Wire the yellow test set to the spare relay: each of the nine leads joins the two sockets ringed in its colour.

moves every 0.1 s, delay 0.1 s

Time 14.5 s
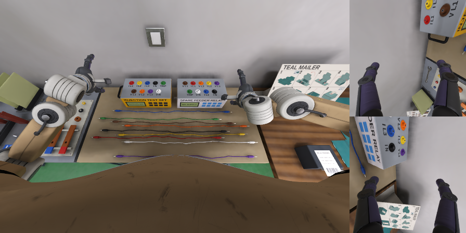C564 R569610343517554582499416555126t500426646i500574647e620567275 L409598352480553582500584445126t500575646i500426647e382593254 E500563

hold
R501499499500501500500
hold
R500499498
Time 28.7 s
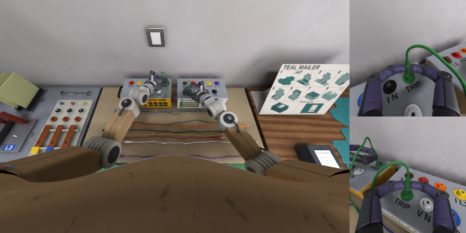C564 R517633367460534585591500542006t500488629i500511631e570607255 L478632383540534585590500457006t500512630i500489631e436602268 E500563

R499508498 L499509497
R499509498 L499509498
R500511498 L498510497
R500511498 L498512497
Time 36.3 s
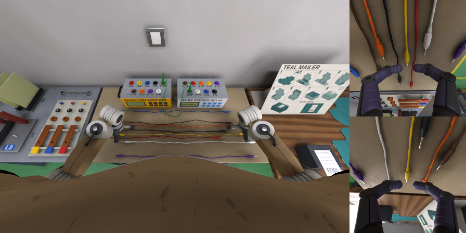C564 R594662307539592501497500600021t500481630i500518630e593604242 L416662305471596499503500400020t500519630i500482631e408607242 E500563

hold
hold
R500499500
hold
hold
R500499499
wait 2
R500501499500501500500 L501501499
R499505498500503500500 L502504500500501501500
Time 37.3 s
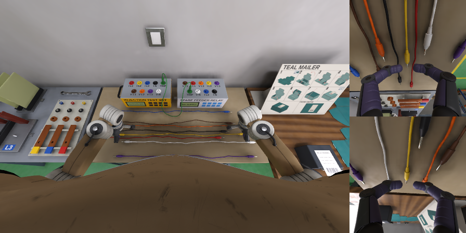C564 R594662307539592501497500600021t500481630i500518630e593604242 L416662305471596499503500400020t500519630i500482631e408607242 E500563

R498510498500503500500 L503506500500502501500
R499513498 L502508500
R500512499 L501507500
R499509499 L501505499
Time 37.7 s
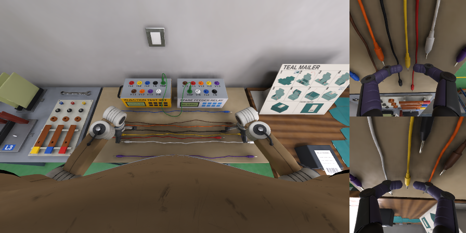C564 R594667306539592500500500600021t500481630i500518630e592604242 L417665305470595500501500400020t500519630i500482631e408607243 E500563

R499505498 L501504499
R500503497 L500506499
R500501497 L500507499
R500501497 L500507499
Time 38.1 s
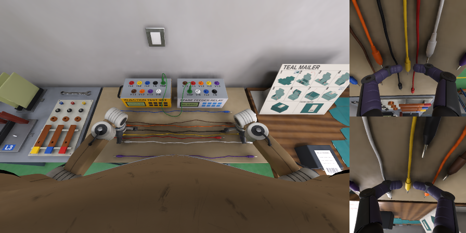C564 R594670306539592500500500600021t500481630i500518630e592604242 L418668305470596500501500400020t500519630i500482631e408607243 E500563

L500505500
R500500498 L500503499
L500502499
hold
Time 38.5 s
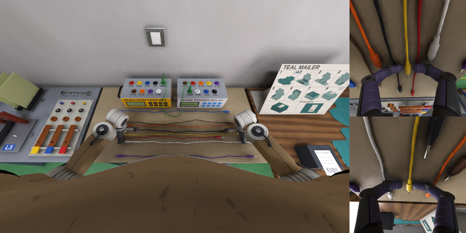C564 R594670306539592500500500600020t500481630i500518630e592604242 L418670306470596500501500400020t500519630i500482631e408607244 E500563

hold
Li500500499
hold
hold
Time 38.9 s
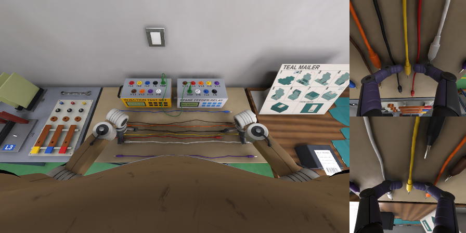C564 R594670306539592500500500600020t500481630i500518630e592604242 L418670306470596500501500400020t500519629i500482631e408607244 E500563

Ri500500501
hold
Rt500504500i500495500 Lt500496501i500505500
R500500500
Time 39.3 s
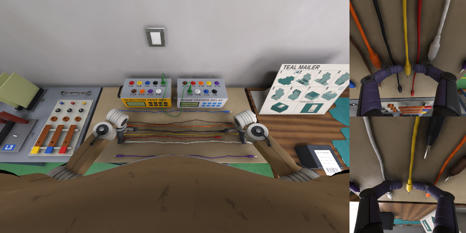C564 R594670306539592500500500600020t500481630i500518631e592604242 L418670306471596499501500400020t500519629i500482630e408607244 E500563

R500500501t500504500i500495500 Lt500501501
R499500502t500503500i500495500 Li500505500
Li500505500
Rt500499500i500499500
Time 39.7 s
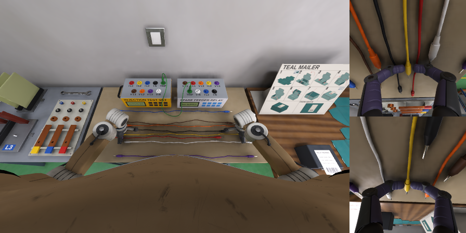C564 R594670306539592500500500600010t500486630i500512630e592604243 L418670306471596500501500400014t500518629i500488630e408607244 E500563

Rt500507496i500488493 L500500499i500505500
Rt500514490i500478483 Li500505500
Rt500518487i500473478
Rt500514491i500479485 Lt500498500i500501499
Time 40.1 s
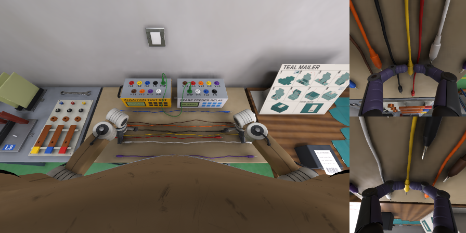C564 R594670306539592500500500600007t500487628i500511629e592604243 L418670306471596500501500400009t500519629i500493631e408607244 E500563

Rt500512494i500481489 Lt500489496i500513491
Rt500508496i500486493 Lt500482490i500523481
Lt500478487i500528475
Rt500511494i500483489
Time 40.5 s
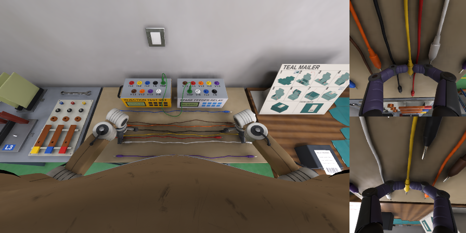C564 R594670306539592500500500600007t500487629i500511630e592604243 L418670306471596500501500400007t500517629i500493630e408607244 E500563

Rt500509495i500485491 Li500529475
Rt500511494i500483489 Lt500478486i500530474
Rt500513492i500480486
Rt500515491i500477484 Lt500478485
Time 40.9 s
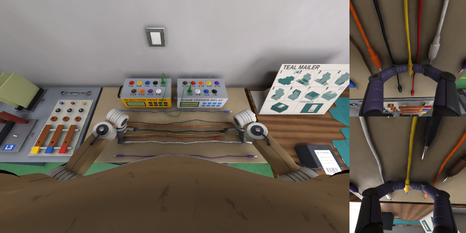C564 R593670306539592500500500600007t500487629i500511630e592604243 L418670306471596500501500400007t500516630i500493631e408607244 E500563

Rt500516489i500475481
Rt500518487i500472478
R500499500
R500498500t500519486i500471477 L500500499
R499494500502501500500 L501497500501500499500
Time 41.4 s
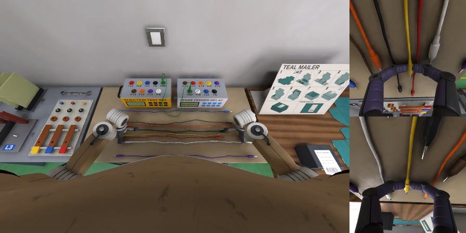C564 R594670307539592500500500600007t500487629i500511630e592604243 L418670306471596500501500400006t500516630i500493631e408607244 E500563

R496487501505504501500t500518488i500473480 L503491501504497498500
R492478503510507503500t500514491i500478485 L506483504509494497500t500478484i500531472
R486469509517511505500t500511494i500482489 L511473510516489495500t500481488i500528478
R481464515523514506500t500509494i500484490 L515467516521486492500t500484491i500523483
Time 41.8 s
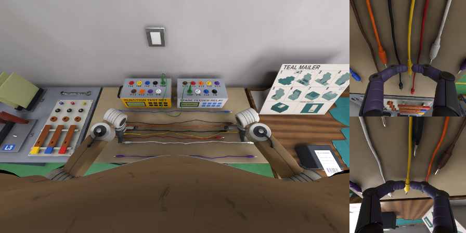C564 R592666307537593504505493600006t500488629i500511630e593604241 L419666307473596504505506400006t500516630i500493632e407607242 E500563

R478463521525514508500 L517465522523485490500t500487493i500519487
R477465525525513509500t500512493i500481488 L517466527524486488500t500486491i500522484
R476466529526512511500t500510494i500484490 L517467531525487487500t500485490i500523483
R475467533527510512500 L517467533525488486500t500483489i500525481
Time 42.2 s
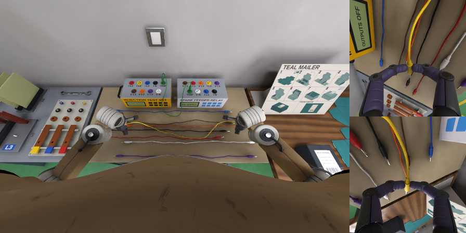C564 R582650318529590533529459587006t500487630i500510630e599601241 L427651318484593533530537412006t500515631i500493632e402606241 E500563

R475469535526508514500t500512493i500481488 L516468535525490485500t500481487i500527477
R474470537525506516500t500514491i500479485 L515469538525492484500t500480485i500530474
R473470541525505518500t500516489i500476482 L515469542525493482500t500478483i500532470e487491512
R473472543523503520500t500518488i500473479 L513471543523495480500e502500503
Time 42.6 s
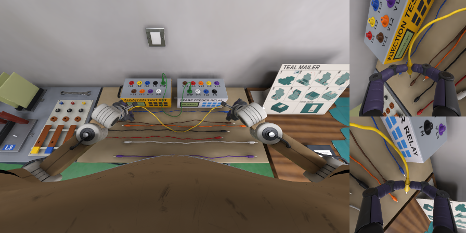C564 R571637334518578561548439564006t500487630i500510630e608595249 L434638334496578562552555434006t500515631i500493632e392601247 E500563

R474473546522501522500t500519486i500471476e479515497 L512472546522496478500e511506498
R474476548520500524500e474518497 L509474547520498476500e513507501
R476478550517499526500i500471475e476512506 L507476548518499475500e511504508
R478483550514498528500e478508514 L504480548515500474500e509501515
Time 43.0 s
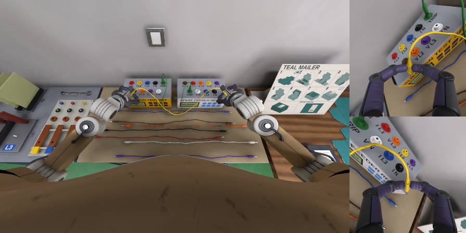C564 R562627351501562579566440546006t500488630i500511630e602598252 L439628352510559580569553452006t500515631i500493632e395602248 E500563

R480487548510498530500 L502485547512501473500e508498521
R482491545506498531500 L500490544508502472500
R485496540503498531500 L498496539505502472500
R488501535500498530500 L498501534502501473500
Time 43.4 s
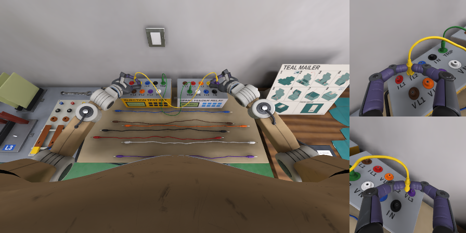C564 R552621374475543587586469540006t500488630i500511630e593600259 L441621373531535589587528459006t500515631i500493632e399602256 E500563

R491506526498499526500 L498507525500501477500
R494509517497499520500 L499510516499501482500
R498507507i500471476 L499508506499500491500i500532471
R500503501499500503500t500516489i500475481 L500504501t500481487i500528477
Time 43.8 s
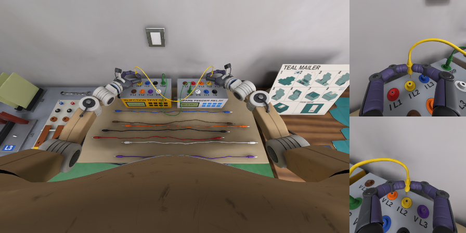C564 R548624384461535585591500542006t500488630i500511630e587599267 L440624383541524588591501458006t500515631i500493632e403600264 E500563

Rt500512492i500479486 Lt500485490i500524482
Rt500509494i500485490 Lt500488492i500519487
hold
hold
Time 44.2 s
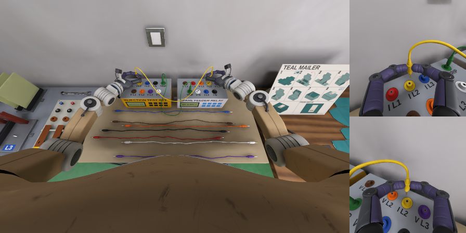C564 R548625384461535585591501542006t500487630i500510630e586599269 L440625383541524588591500458006t500515631i500493632e404600265 E500563

R502505496 L498503498
R504511493 L497508497
R504512494 L497511497
R502510497 L499510497
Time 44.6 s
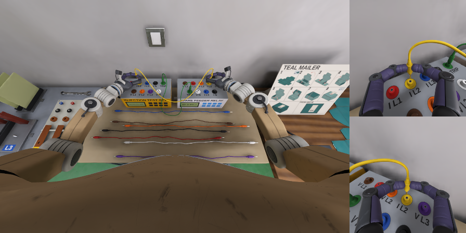C564 R549628383461535585591501542006t500487630i500510630e586599267 L439627383540524588591501458006t500515631i500493632e404600265 E500563

R500508498 L500508498
R499506499 L500506499
R499506499 L501505500
R499505499 L501504500
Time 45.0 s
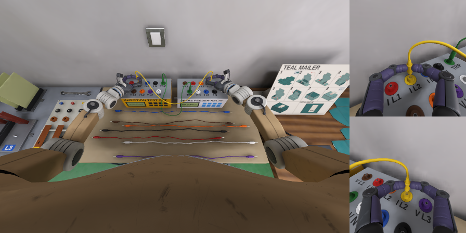C564 R549631383461534585591501542006t500488630i500511630e586600267 L439631383541524588591501458006t500515631i500493632e405600266 E500563

Rt500510494i500483489 Lt500487492i500520486
Rt500512493i500480486 L500503499t500485491i500523483
Rt500514491i500478483 Lt500483489i500525480
Rt500516490i500475481 Lt500481487i500528477
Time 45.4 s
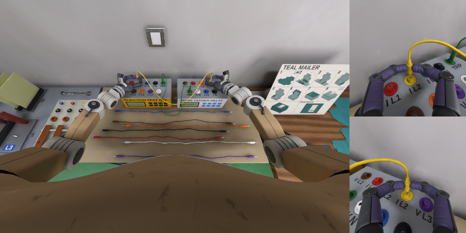C564 R549633383461535585591501542006t500488629i500511630e585600268 L439632383540524588591501458006t500515631i500493632e405600267 E500563

Rt500518487i500472476 Lt500479484i500531472
R500501498t500519486i500471475 L500502498t500478483i500532470
R500504498 L499505498
R500507498 L499507498
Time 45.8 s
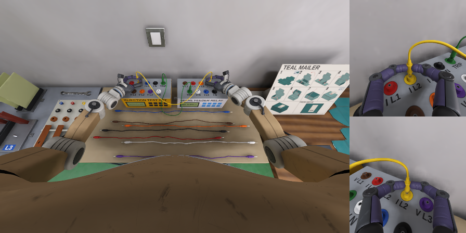C564 R549633383461534585591500542006t500488629i500511630e585600268 L440633383540524588591501458006t500515631i500493632e406600267 E500563

R500509498 L499509498
R500511498 L499511498
R500513498499500500500 L499513498
R500512498 L499515497
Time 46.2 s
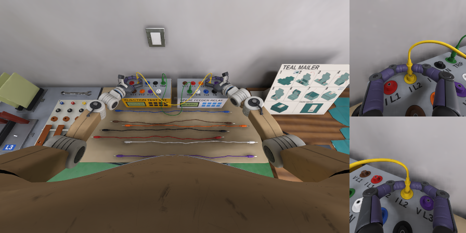C564 R549635384461533586591500542006t500488629i500511630e584600269 L439634384541523589591501458006t500515631i500493632e406600269 E500563

R500513498 L500513498
R500513498
hold
R500513498 L499513498
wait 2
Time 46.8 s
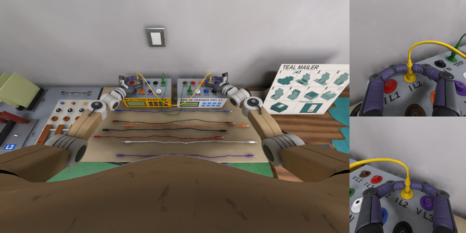C564 R549635385460532586591500542006t500488629i500511630e584600271 L439635385541522589591501458006t500515631i500493632e407600270 E500563

R500509498 L499508498
R500504498 L499504498
R500501498 L499500498
R500498498 L499498498
L499497498
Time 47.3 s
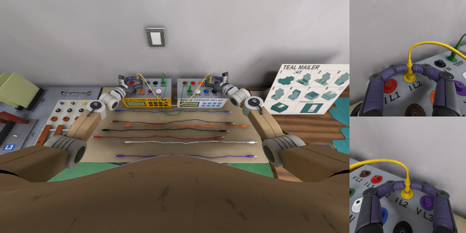C564 R549635383461534585591500542006t500488629i500511630e584600269 L439634384541524588591501458005t500515631i500493632e406600268 E500563

hold
Lt500479485i500530473
Lt500479484i500531472
Rt500514491i500478485 Lt500483488i500526479
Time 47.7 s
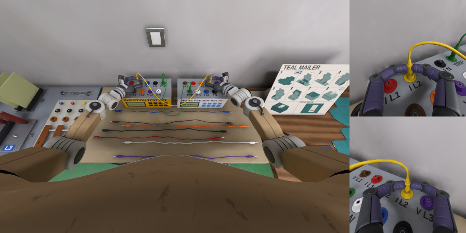C564 R549635382461535585591501542006t500488629i500511630e585600267 L439634383540524588591501458005t500515631i500493632e406600267 E500563

Rt500505497i500491496 Lt500494496i500510494
Rt500499500i500501500 Lt500501500i500499500
Rt500497500i500503500 L500498498t500503500i500497500
Rt500495500i500505500 Lt500505500i500495500
Rt500493500i500507499 Lt500509499i500487498
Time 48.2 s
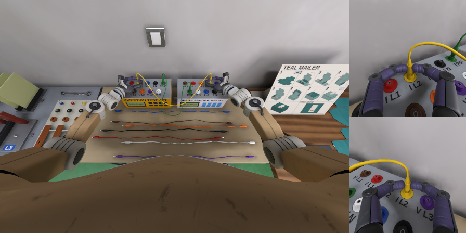C564 R549635382461534585591501542010t500486630i500512631e585600267 L439634383540524588591501458008t500517631i500492633e406600267 E500563

Rt500496501i500506500 Lt500505499i500489498
Rt500498500i500503500 Lt500499499i500493499
Lt500496500
Lt500496500i500501500
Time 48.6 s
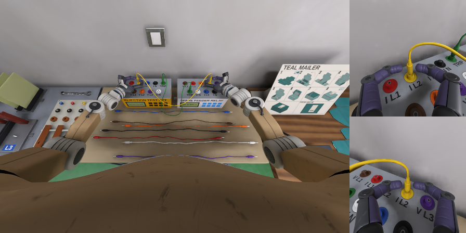C564 R549635382461535585591501542021t500481630i500518630e585600267 L439634383540524588591501458025t500524630i500482631e406600266 E500563

hold
hold
R500498498
R501497497 L499497497
R502496495500500499500 L498496494500500501500
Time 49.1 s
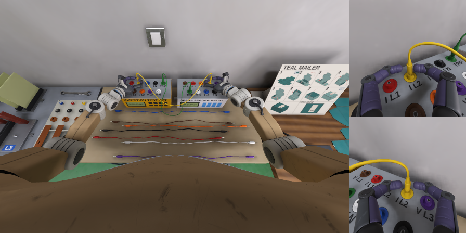C564 R549635382461534585591501542021t500481630i500518630e585600267 L439634383540524588591501458021t500519630i500482631e406600266 E500563

R504493490500500495500 L497493487500500505500
R506489483501501489500e512503486 L497490479499499511500
R509487474500502481500 L498489469498498518500e485506471
R511488468498503474500 L499490462496497523500
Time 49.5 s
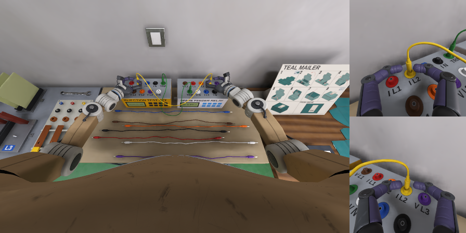C564 R551632379464537585591494541021t500481630i500518630e588601263 L438632378538528588591507459021t500519630i500482631e403602260 E500563

R513490466496503471500 L501493458494497526500
R515494466493503470500 L501496459492498526500
R518498465490503470500 L501500459489498526500
R519502465487503472500 L500503460486499525500
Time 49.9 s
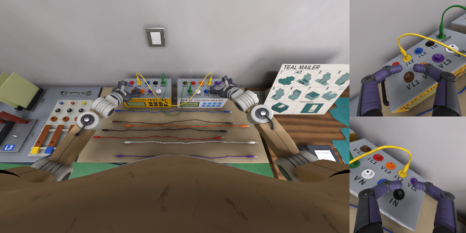C564 R556629366484552584584462539021t500481630i500518630e594602255 L438630362522546586585535460020t500519630i500482631e398603249 E500563

R521506463484503474500 L499507461483500524500
R523508463482502475500 L497510463481501523500
R525511464479500477500 L495513464479503522500
R526513466478498479500 L494515467477504521500
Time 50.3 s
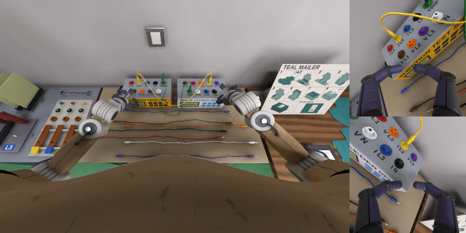C564 R565632351509569571567442547021t500481630i500518630e600598255 L437633346503568574570551450020t500519630i500482631e397603248 E500563

R526516467476496482500 L492516470476506520500
R527518467475494484500 L491518473476508519500
R527521469474492486500 L491520475475510517500
R526522472474490488500 L490520479475511516500
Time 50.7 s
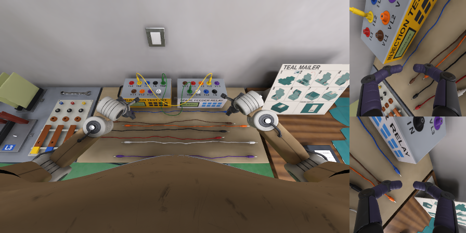C564 R577639336526584548548446569021t500481630i500518630e597601252 L433641332486586549550549428020t500519630i500482631e398602253 E500563

R525523474474489490500 L490521482476513514500
R525525475474487491500 L489522484476514513500
R524526478475484492500 L489524485476516512500
R521526481477483494500 L489523488478517512500
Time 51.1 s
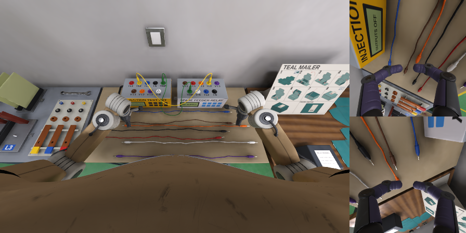C564 R587649325534592520528470591021t500481630i500518630e590604250 L428650324474594521527528408020t500519630i500482631e407605255 E500563

R517524485479484495500 L491521492481516510500
R512522489483486496500 L493519494484514508500
R506515494490491498500 L496513496490508504500
R502508497 L498506498
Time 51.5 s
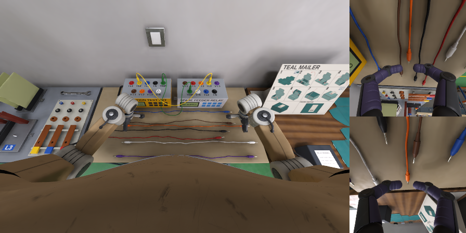C564 R595660318538592501505497600021t500481630i500518630e588604252 L424660320463593502502503400020t500519630i500482631e412604260 E500563

L499501499500501500500
hold
hold
hold
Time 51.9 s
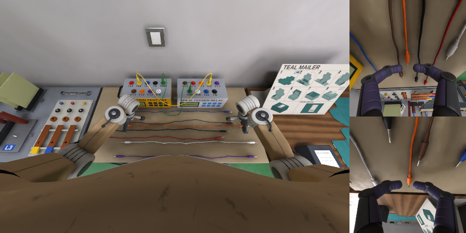C564 R595662318539592499502500600021t500481630i500518630e588604252 L424662320461592500499499400020t500519630i500482631e412604261 E500563

hold
hold
hold
L499499500
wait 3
